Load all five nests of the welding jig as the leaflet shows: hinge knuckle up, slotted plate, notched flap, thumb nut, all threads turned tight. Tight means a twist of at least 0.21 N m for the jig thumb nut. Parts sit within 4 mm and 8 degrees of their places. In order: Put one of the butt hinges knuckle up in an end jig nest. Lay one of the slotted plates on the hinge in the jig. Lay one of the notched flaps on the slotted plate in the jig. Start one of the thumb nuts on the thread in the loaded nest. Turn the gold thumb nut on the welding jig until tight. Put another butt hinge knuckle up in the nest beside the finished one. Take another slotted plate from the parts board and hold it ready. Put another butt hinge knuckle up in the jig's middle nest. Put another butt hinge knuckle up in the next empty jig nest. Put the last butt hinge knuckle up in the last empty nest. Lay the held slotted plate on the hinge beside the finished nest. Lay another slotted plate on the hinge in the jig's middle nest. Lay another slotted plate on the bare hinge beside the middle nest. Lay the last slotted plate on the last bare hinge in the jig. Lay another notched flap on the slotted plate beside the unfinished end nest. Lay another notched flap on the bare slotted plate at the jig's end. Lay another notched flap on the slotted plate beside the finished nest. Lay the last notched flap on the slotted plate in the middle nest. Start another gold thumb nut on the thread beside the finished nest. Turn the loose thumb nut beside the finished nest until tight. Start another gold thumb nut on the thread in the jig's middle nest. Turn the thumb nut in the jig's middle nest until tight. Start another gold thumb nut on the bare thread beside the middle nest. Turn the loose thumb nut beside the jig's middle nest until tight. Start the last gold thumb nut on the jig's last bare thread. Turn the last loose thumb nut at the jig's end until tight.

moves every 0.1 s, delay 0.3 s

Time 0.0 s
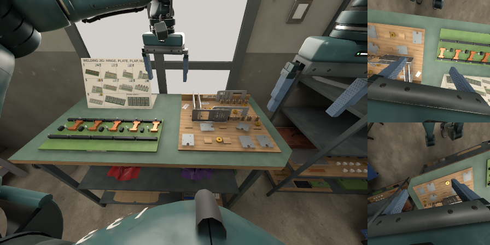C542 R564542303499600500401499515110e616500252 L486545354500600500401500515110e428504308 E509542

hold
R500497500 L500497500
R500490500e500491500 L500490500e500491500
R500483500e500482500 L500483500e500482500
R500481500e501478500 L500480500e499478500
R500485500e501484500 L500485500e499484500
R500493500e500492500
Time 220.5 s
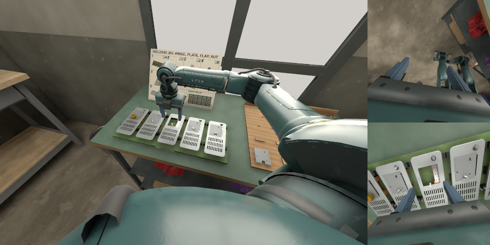C546 R492604354501600501596500473071e567552333 L395573258501600500593499538094e372533187 E475546

R554502476
R554502476
R554502476499499500500
R554503476
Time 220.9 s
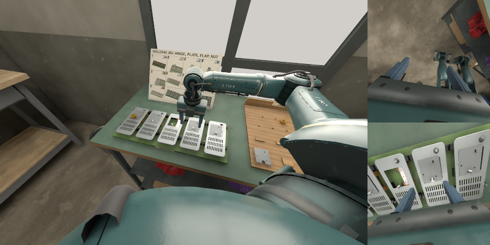C546 R515605344500600501596500473071e589550324 L395573258501600500593499538094e372532187 E475546

R554502476
R554502477500500500500
R553502477
R553502477
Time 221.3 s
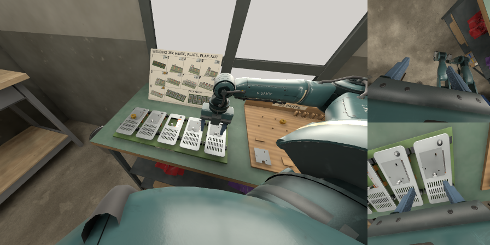C546 R537606334500600500597500474071e610546307 L395573258501600500593499538094e372532187 E475546

R554502478
R554502478e518478436
R554502477e511480435
R550503478e506482438
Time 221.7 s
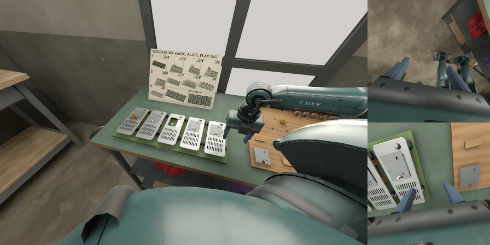C546 R559606324500600500597501474071e623536282 L395573258500600500593499538094e372532187 E475546

R534508483
R516513490
R505511496
hold
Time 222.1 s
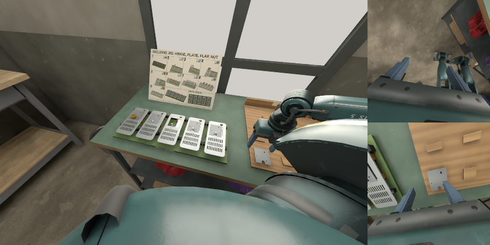C546 R581608314499600500596501474071e626529258 L395573258500600500593499538094e372532187 E475546

hold
hold
R499509502
R499517503
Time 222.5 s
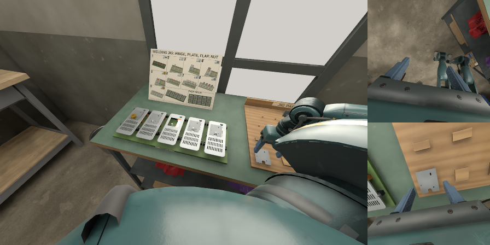C546 R583611312500600500596500474071e626529258 L395573258500600500593500538094e372532187 E475546

R499517502
R500512500
R500507500
R500504500
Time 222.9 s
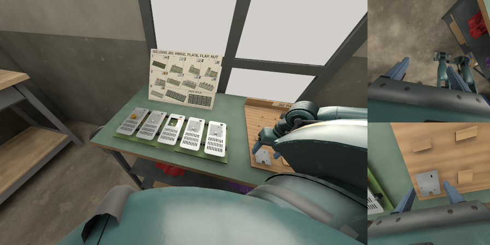C546 R583616313500600500597500474071e626529261 L395573258500600500593500538094e372532187 E475546

R500502501
R500502500
R500501500
hold
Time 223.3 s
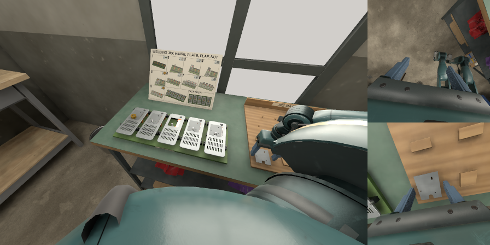C546 R583619313500600500596500474071e626530263 L395573258500600500593500538094e372532187 E475546

R500500500500500500479
hold
hold
hold
hold
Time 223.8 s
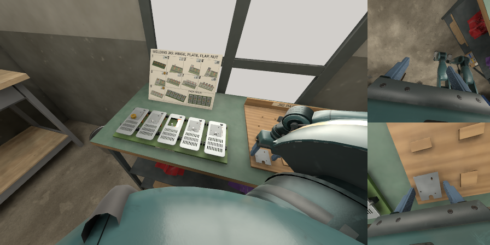C546 R583619313500600500596500474065e626530263 L395573258500600500593500538094e372532187 E475546

hold
R500500500500500500494
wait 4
R500487500
R499475502
R491467511e500505500
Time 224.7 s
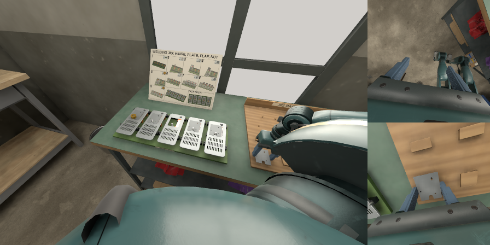C546 R583619313500600500596500474055e626530263 L395573258500600500593500538094e372532187 E475546

R480469521
R465480525
R452492523
R446498521
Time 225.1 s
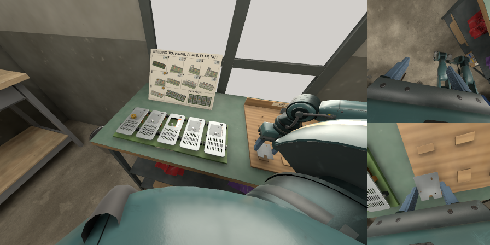C546 R579607317500600500597500474055e626531264 L395573258500600500593500538094e372532188 E475546

R445500521
R447500521
R448500522
R448499523e464516553
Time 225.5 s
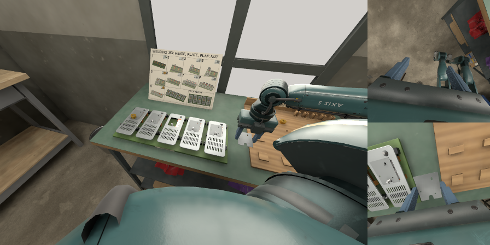C546 R558604327500600500597500474055e621539289 L395573258500600500593500538094e372532187 E475546

R448500524
R448499524
R448500524
R449499525
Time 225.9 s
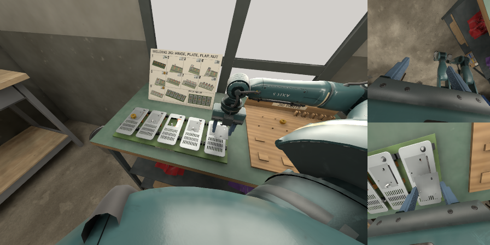C546 R536605337500600500597500474055e606546311 L395573258500600500593500538094e372532187 E475546

R449499525
R449499525
R448500525
R449500525
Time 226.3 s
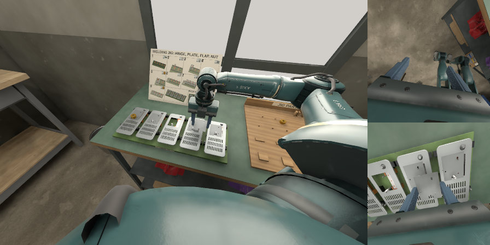C546 R515604347500600500597499474055e586551326 L395573258500600500593500538094e372532187 E475546

R452501524
R466507518501500501500
R482513510
R494511504
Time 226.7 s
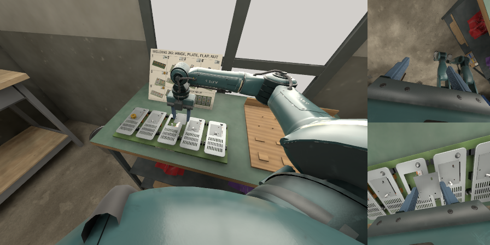C546 R494604358501600499597499474055e564553334 L395573258500600500593500538094e372532187 E475546

hold
hold
hold
hold
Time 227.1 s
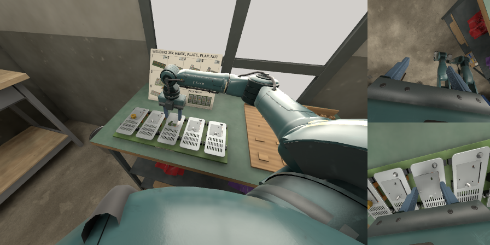C546 R489608361500600500597500474055e558554334 L395573258500600500593500538094e372532187 E475546

R501504499
R501509498
R501511498
R500510499
R500507500
R500506500
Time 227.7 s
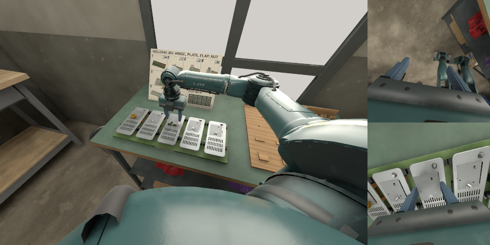C546 R489610360500600500597500474055e559555334 L395573258500600500593500538094e372532187 E475546

R500504500
R500504500
hold
R500501500500500500510
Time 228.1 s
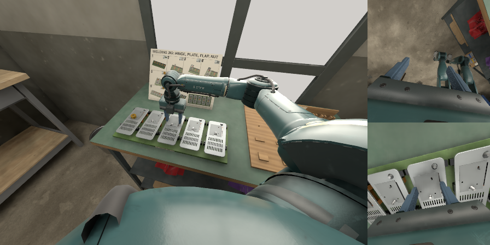C546 R489613360500600500597501474055e559557334 L395573258500600500593500538094e372532187 E475546

R500500500500500500509
hold
hold
hold
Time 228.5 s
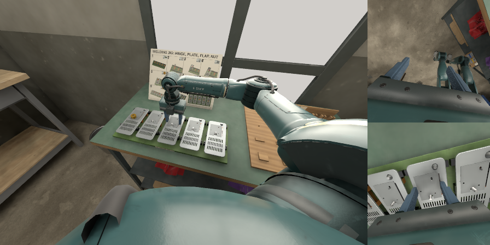C546 R489614360500600500597500474065e559557334 L395573258500600500593500538094e372532187 E475546

hold
R500487500
R503475500500500500478
R517472500
R534478498500499500500
R549488498500498500500e547489490
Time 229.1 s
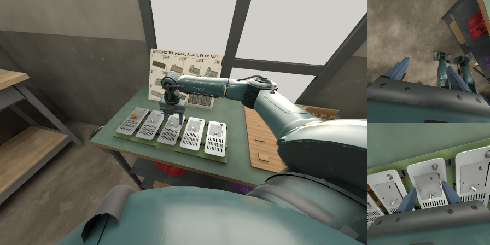C546 R489611360500600500597500474064e559555334 L395573258500600500593500538094e372532187 E475546

R557497497500497500500
R561501497500497500500
R561502497499497500500
R561501497499498499500
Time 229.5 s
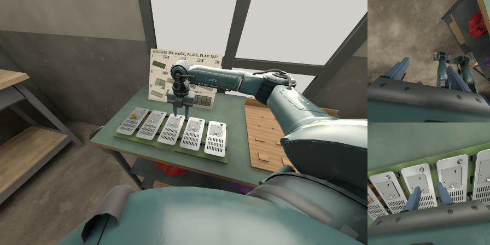C546 R504603359499600501597501476042e577551330 L395573258500600500593499538094e372532187 E475546

R561502497500498499500
R561501497500497499500
R561502497
R561501497500498500500
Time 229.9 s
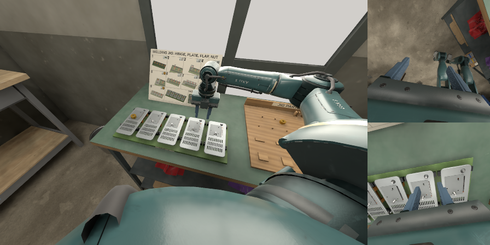C546 R530604357499600500598501479042e597549319 L395573258500600500593499538094e372533187 E475546

R561501497500497500500
R562501497
R561502497500498499500
R561502497500497499500
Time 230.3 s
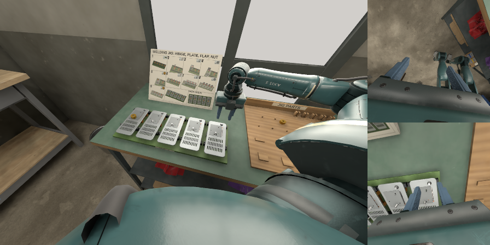C546 R556605356499600501599501483042e612544303 L395573258501600500593499538094e372533187 E475546

R561501497
R561501497499498500500e513492472
R561502497500497500500e509494476
R561502497500497500500e507494479
